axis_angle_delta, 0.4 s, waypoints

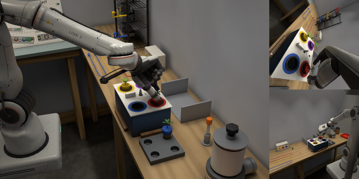R 590 -1 167, 52 -14 -84, 24 97 -1, 31, tips 21 30 177, 21 103 178, 9 62 105, -14 57 94, -31 56 84. Base. Camera 303 -970 800, 17 83 -52, 97 -22 -3

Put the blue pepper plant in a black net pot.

position: 0.1 -4.1 1.0; rotation: 0.05 0.01 1.00 11.6; thumb: 0.0 0.0 0.0; index: 0.0 0.0 0.0; middle: 0.0 0.0 0.0; ring: 0.0 0.0 0.0; little: 0.0 0.0 0.0
base: 0.0 0.0 0.0
